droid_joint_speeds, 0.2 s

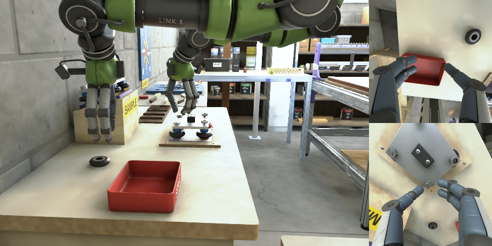R joints -32 15 77 -34 -69 -121, 552 8 104, 0 0 -100, -93 36 0, 27, tips 0 -22 145, 12 22 146, -12 22 146. L joints 25 18 76 40 -95 90, 562 369 129, -1 0 -100, 37 -93 0, 54, tips 0 36 145, 12 -35 146, -12 -35 146. Torso joints 829. Base. Camera 190 876 291, 36 -90 -24, -93 -37 0

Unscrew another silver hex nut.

[-0.03, -0.12, 0.21, -0.01, -0.06, -0.01, 0.79, 0.000, 0.000, 0.000, 0.000, 0.000, 0.000, 0.000, 0.000, 0.000, 0.02, -0.12, 0.24, 0.01, -0.07, 0.04, 0.57, 0.000, 0.000, 0.000, 0.000, 0.000, 0.000, 0.000, 0.000, 0.000, 0.000, 0.081, 0.027, 0.00]
